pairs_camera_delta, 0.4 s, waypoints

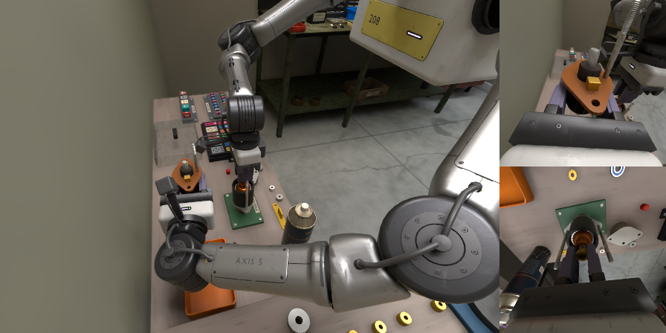R -15 18 620, -3 73 69, -27 -67 70, 17. L -127 35 508, -15 -68 71, 99 -8 13, 43. Base. Camera 591, 3 -73 -69

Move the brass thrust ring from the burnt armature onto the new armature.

R: position x=-1 y=+1 z=-1 grip=-17 | L: position x=+0 y=+0 z=+0 rotation rx=+0.0 ry=-0.1 rz=+0.0 grip=-10
